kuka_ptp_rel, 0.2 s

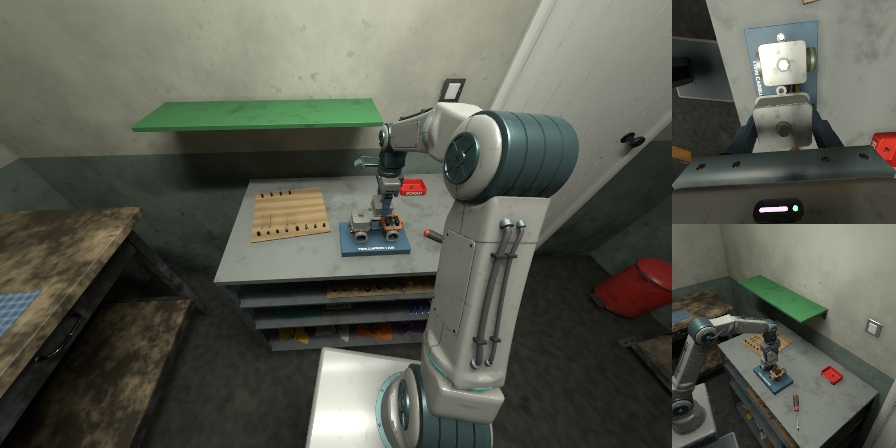R joints 0 25 13 93 -5 63 93, 572 85 190, 0 1 -100, 98 18 0, 65. Torso joints 509. Camera 3 161 672, 69 9 -72, 13 -99 0

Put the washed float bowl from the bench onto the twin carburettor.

PTP_REL {A1 2.30, A2 1.54, A3 -1.17, A4 -0.27, A5 -0.25, A6 -1.27, A7 -3.82}
GRIP(55.3)
